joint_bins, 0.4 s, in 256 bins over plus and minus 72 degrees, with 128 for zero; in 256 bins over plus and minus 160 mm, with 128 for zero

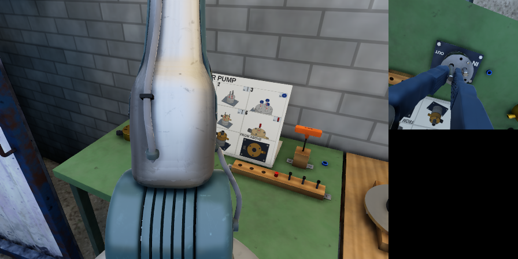R joints -23 29 122 0 29 25, 447 175 134, 0 0 -100, 4 100 0, 10. Torso joints 253. Base. Camera -131 -104 601, 77 37 -52, 43 -90 -2

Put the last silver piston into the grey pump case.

127 128 128 128 127 129 1 128 128 128 128
